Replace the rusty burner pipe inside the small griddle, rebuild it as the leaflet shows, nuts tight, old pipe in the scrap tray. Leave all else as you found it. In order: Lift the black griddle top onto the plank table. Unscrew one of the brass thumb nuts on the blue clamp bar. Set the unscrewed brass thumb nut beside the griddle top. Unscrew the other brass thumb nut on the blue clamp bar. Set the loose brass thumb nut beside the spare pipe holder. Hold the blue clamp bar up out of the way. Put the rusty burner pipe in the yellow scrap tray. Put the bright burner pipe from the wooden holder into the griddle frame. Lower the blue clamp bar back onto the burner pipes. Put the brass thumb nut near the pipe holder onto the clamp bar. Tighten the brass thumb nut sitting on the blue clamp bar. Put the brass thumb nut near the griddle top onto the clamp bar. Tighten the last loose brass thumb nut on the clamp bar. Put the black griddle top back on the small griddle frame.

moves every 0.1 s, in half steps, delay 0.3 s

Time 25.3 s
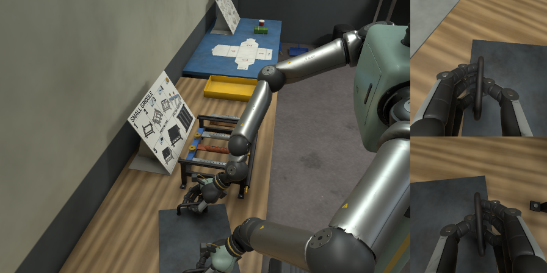C538 R485722434433574494492500600000t500498642i523511647m500509647r477486637e561630501 L492722371433574491486500599000t500505642i523491646m500493647r477513636e553613318

Rt500500499i500499499r500502500 Lt500500499i500501499m500500499r500498500
R503498503t500500499i500498499m500501500r500502501 Lt500500499i500501499m500500499
Rt500498499i500501499m500503500r500505501 Lt500503500i500498499m500497500r500495501
Rt500490501i500505499m500506500r500517506 Lt500510501i500494499m500492500r500483506
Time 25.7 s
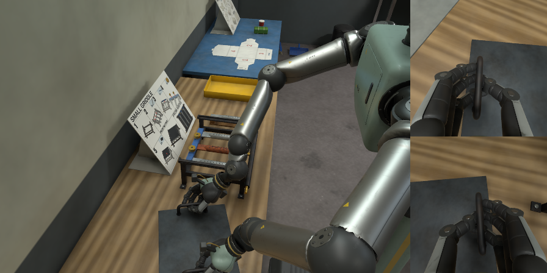C538 R485721433433574493490500600000t500495643i523515648m500511647r477487636e560629502 L492722371433574492488500599000t500507643i523487647m500491647r477512636e553612318

Rt500484501i500509498m500508499r500524507 Lt500517501i500489499m500489500r500475508
Rt500481501i500510499m500510499r500526507 Lt500517501i500489500m500488500r500473507
Rt500485501i500509500m500510500r500522505 Lt500512501i500491501m500490500r500479505
Rt500491501i500505501m500506500r500515503 Lt500506501i500496501r500487503
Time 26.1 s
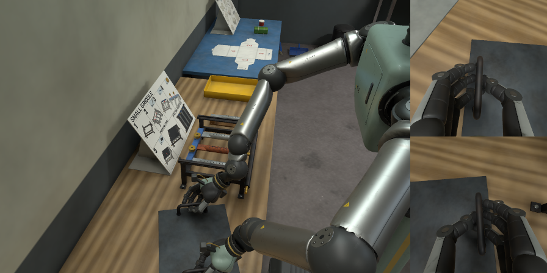C538 R485721433433574493490500599007t500490643i523518647m500515647r477497640e560629502 L492722371433574492488500599008t500512643i523484646m500487647r477502640e553612318

Rt500496501i500501500m500503500 Li500499501r500493502
Ri500499500 Li500501500
R504490501i500498500r500502500 L504490501r500498500
R511468501 L509470502
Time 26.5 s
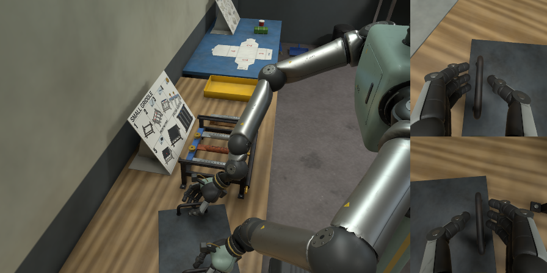C538 R485722433433574493490500599033t500474645i523527647m500524647r477523646e560629502 L492722371434574492488500599033t500526645i523474647m500475647r477477647e553612318

R518444503 L514448506
R525420507 L520428511
R527404513 L521422523499504498500
R526396519500504500500 L513428546497512490500
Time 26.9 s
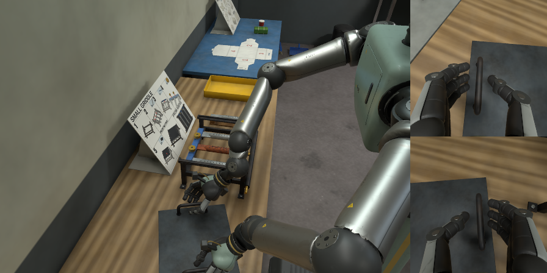C538 R487716433433574493490500599034t500473645i523525647m500525647r477524647e560626505 L494716371433574492488500599034t500526645i523475647m500475647r477476647e555610316

R527400528501508498500 L507444567494518481500
R526404540501510498500 L498456580493522477500
R529418558499510498500e508486541 L495464589493524477500e429480571
R537440577499510498500e515492558 L496466593491524476500
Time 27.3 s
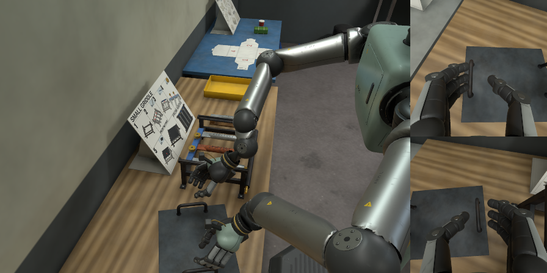C538 R493694437433574495492500600034t500473645i523525647m500525647r477525647e559619514 L497702380438579496496502600034t500526645i523475647m500475647r477475647e554605316

R543466592502510499500 L496466595491524476500
R546486599502510499500 L497468597493524475500
R546498601501510498500e529476577 L498470599493524477500
R546502601501510498500e533470576 L501474596493524477500
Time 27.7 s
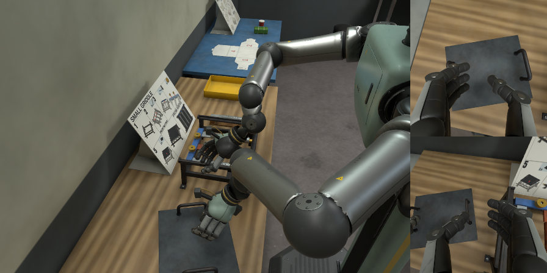C538 R499682450434575498498501600034t500473645i523525647m500525647r477525647e561617522 L496696397451587501513506599034t500526645i523475647m500475647r477475647e543602327

R546502599501510498500e542482579 L503478595493524477500
R546504599499510498500e555492582 L507484594493524477500
R546504601499510498500 L511488595493526477500e470474605
R546502601501508498500 L513492594495526476500e477472607
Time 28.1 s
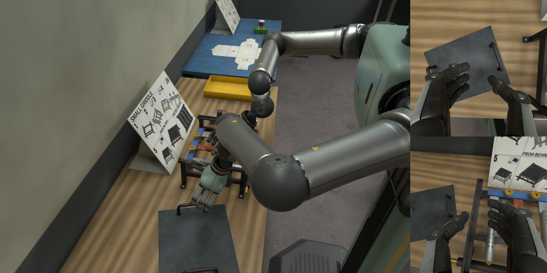C538 R510681474434575504506500600034t500473645i523525647m500525647r477525647e570612543 L496690421470595504534507594034t500526645i523475647m500475647r477475647e530597350

R548500599499508498500 L514496592495524476500
R546502595499508498500e593500575 L517502587493522477500e490494609
R545502595499510498500e601502568 L517502578494520481500e498482609
R543500596499510498500 L512500561496516487500e505472588
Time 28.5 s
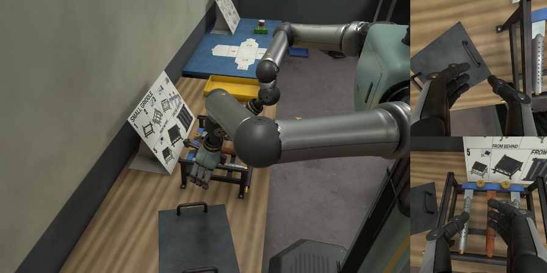C538 R520682496436576508513501599034t500473645i523525647m500525647r477525647e586610561 L499688442488599504552503585034t500526645i523475647m500475647r477475647e525593372

R540500588500508500500 L507498540499512490500e505480561
R535500571502506499500 L504498515
R525498549502504499500
R512500521 L500502494
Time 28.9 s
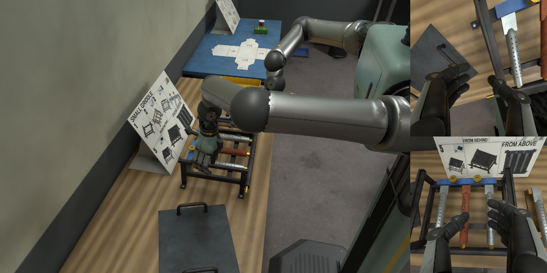C538 R529683518437577512519501598034t500473645i523525647m500525647r477525647e609609574 L502689456500600501563499578034t500526645i523475647m500475647r477475647e526588391

hold
hold
hold
hold
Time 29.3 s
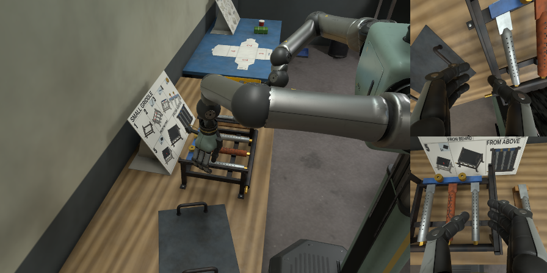C538 R532683524438577513521500598034t500473645i523525647m500525647r477525647e618607577 L502689456501600501563499578034t500526645i523475647m500475647r477475647e526588392

hold
R503498497
hold
hold
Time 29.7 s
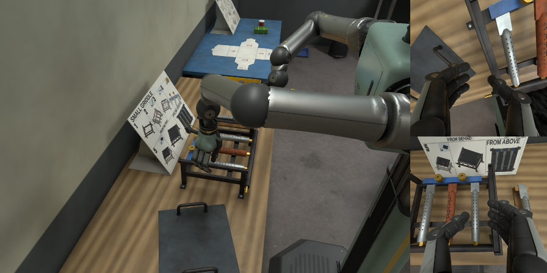C538 R532683525438577513521500598034t500473645i523525647m500525647r477525647e618607577 L502689456501600501563499578034t500526645i523475647m500475647r477475647e526588392

hold
B504495500
B511485500
B519473500
B527463500
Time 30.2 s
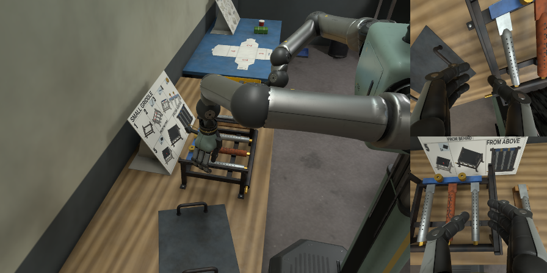C538 R532683525438577513521500598034t500473645i523525647m500525647r477525647e618607577 L502689456501600501563499578034t500526645i523475647m500475647r477475647e526588392

B532456499
B534453499
B533454500
B529459500
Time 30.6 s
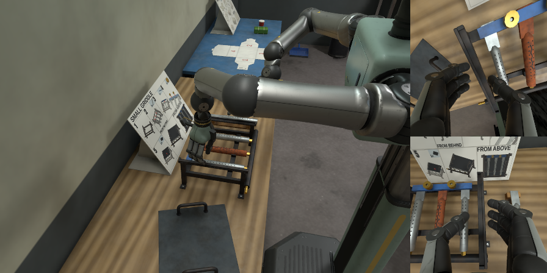C538 R526683539438577514521500598034t500473645i523525647m500525647r477525647e613607589 L496689471501600502563498578034t500526645i523475647m500475647r477475647e521588404

B523468500
B516478500
B508490500
hold
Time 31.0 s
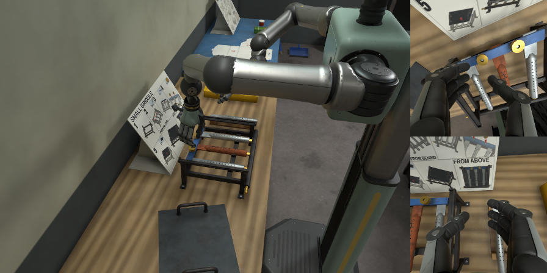C538 R517684562438577513521500598034t500473645i523525647m500525647r477525647e604607612 L487689494501600501563499578034t500526645i523475647m500475647r477475647e512588426

hold
hold
hold
hold
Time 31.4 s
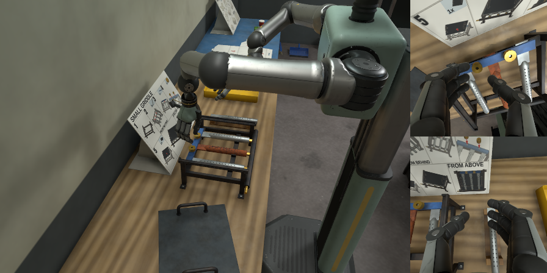C538 R515683565438577514521500598034t500473645i523525647m500525647r477525647e601607619 L485689497501600501563499578034t500526645i523475647m500475647r477475647e509588432

hold
hold
hold
hold
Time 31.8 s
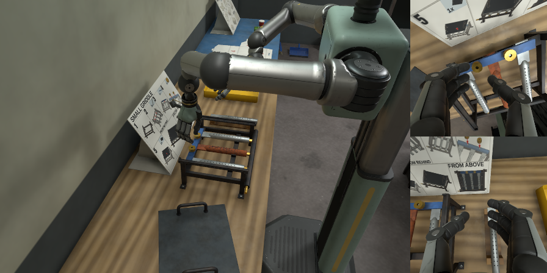C538 R515683566438577513521500598034t500473645i523525647m500525647r477525647e601607619 L485689498501600501563499577034t500526645i523475647m500475647r477475647e509588433

L503510495500508500500
L503524495500516500500
L502536493500522500500
L502542491501526502500
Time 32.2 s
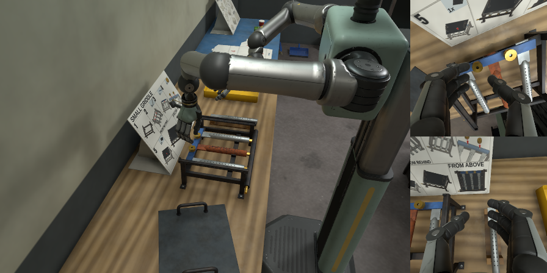C538 R515683566438577514521500598034t500473645i523525647m500525647r477525647e601607619 L485690497501600501565499576034t500526645i523475647m500475647r477475647e509588433

L504542493501526502500
L505536494498524501500
L501528498498520501500
L501522498500516500500
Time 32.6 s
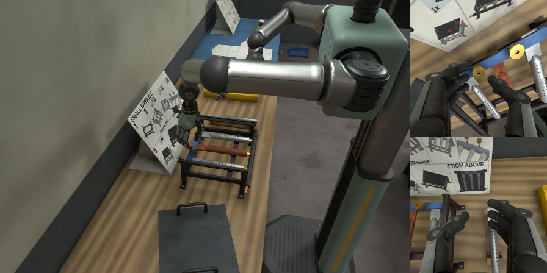C538 R515683566438577514521500598034t500473645i523525647m500525647r477525647e601607619 L485699496500600501578499563034t500526645i523475647m500475647r477475647e509592434

L503512497
hold
hold
hold
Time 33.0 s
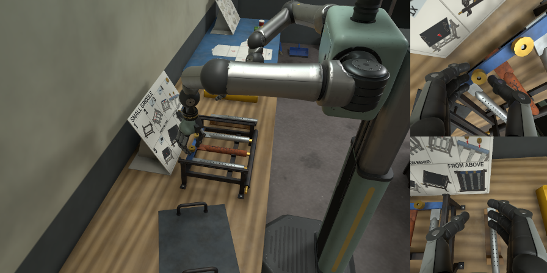C538 R515683566438577513521500598034t500473645i523525647m500525647r477525647e601607619 L485704496501600500584500554034t500526645i523475647m500475647r477475647e509595436

Lt500498500i500502500m500502500r500502500
Lt500495500i500506500m500506500r500505500
Lt500494500
Lt500495500i500505500m500505500r500505500
Lt500501500i500506500m500501500r500505500
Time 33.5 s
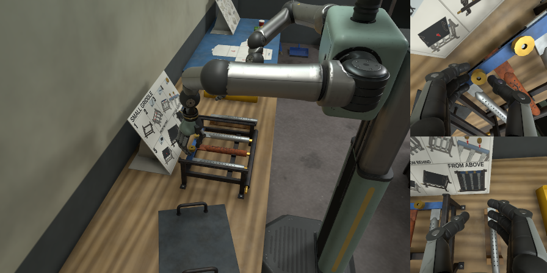C538 R515683566438577513521500598034t500473645i523525647m500525647r477525647e601607619 L485704496500600500584500554030t500525645i523477647m500477647r477477647e509595436

Lt500501500r500505500
Lt500491497i500504499m500506498r500503499
Lt500473488i500511495m500515495r500511495
Lt500461477i500518491m500523491r500518492
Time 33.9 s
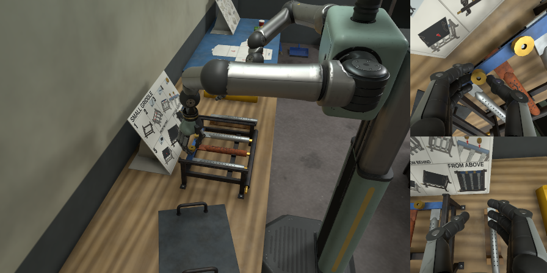C538 R515683566438577514521500598034t500473645i523525647m500525647r477525647e601607619 L485704496500600500584500554027t500524645i523484647m500479647r477483647e509595436

Lt500460474i500518491m500526489r500518492
L496496495501492502500t500462475i500511495m500531487
L491496492501454502500t500465478i500500501m500535485r500505498
L491496492500412500500t500470482i500500501m500534487r500500501
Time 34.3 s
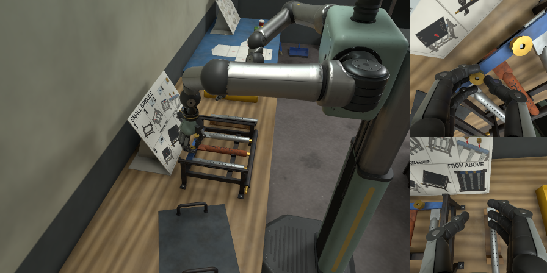C538 R516683566438577513521500598034t500473645i523525647m500525647r477525647e601607619 L486704497501600500584499554022t500517643i523497641m500477647r477496641e509595436

L491496490500392500500t500473485i500498502m500533488r500497503
L493496490500388500500t500475487i500498501m500531489r500496503
L495496489500386500500t500476488m500529490r500496502
L497498488500386500500t500478489i500497501m500527490r500496501
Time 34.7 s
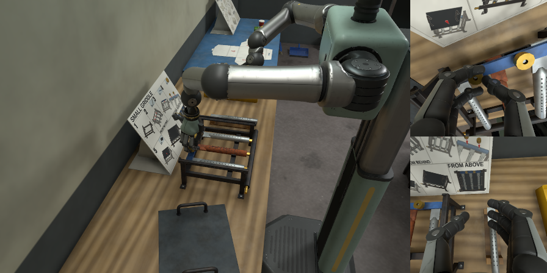C538 R516683566438577513521500598034t500473645i523525647m500525647r477525647e601607619 L486704498500600500554500584022t500515643i523502639m500475647r477503639e509597436

L499498488498388501500t500479490i500496502m500526491r500496501
L500498487498386501500t500480491i500496502m500525491e502512499
L502498487498388501500t500481491m500524492r500497501e501502502
L505498488500388500500i500499501e499500502
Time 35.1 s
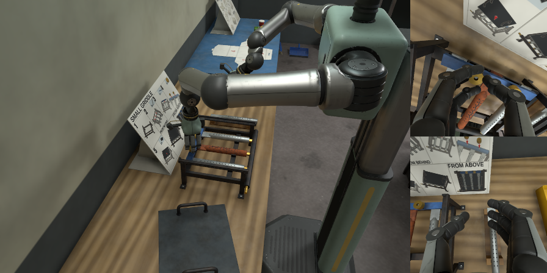C538 R515683566438577513521500598034t500473645i523525647m500525647r477525647e601607619 L485704498500600500464500593023t500516644i523499641m500476647r477498641e510605433

L505498490500388500500i500501500e501500498
L505498490500388500500e501504502
L508498491500388500500t500479490i500501499e499500504
L508498493499388498500t500480491i500499500e501504504
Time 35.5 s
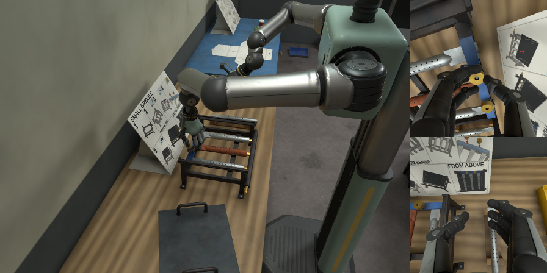C538 R515683566438577513521500598034t500473645i523525647m500525647r477525647e601607619 L485704497500600500411500546023t500517644i523497642m500477647r477495642e510605433

L509498495499388498500e502504506
L509498495500388500500e501504504
L510498497500388500500e501502504
L510498499500388500500e502500506
